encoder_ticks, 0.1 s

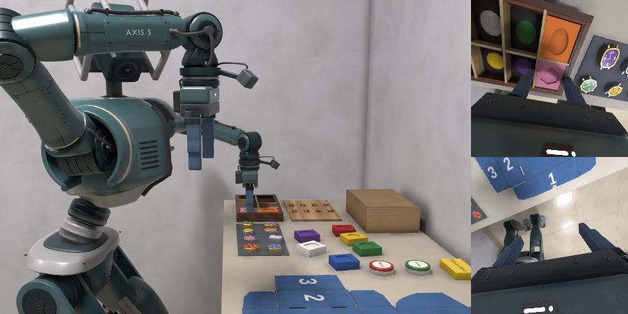R joints 7 126 18 118 133 -93 33, 306 -327 1113, 0 0 -100, 0 -100 0, 110. L joints 78 87 -89 127 83 -81 48, 325 361 842, 0 0 -100, 14 -99 0, 59. Torso joints 330. Base. Camera 463 -1136 1246, -12 98 -16, 99 12 -1
2126,3484,2252,3390,3566,995,2418,110,2933,3036,1034,3487,2991,1122,2594,59,330,0,0,2048

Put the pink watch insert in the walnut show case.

2126,3485,2253,3389,3566,995,2418,110,2933,3035,1034,3487,2991,1122,2594,64,330,0,0,2048
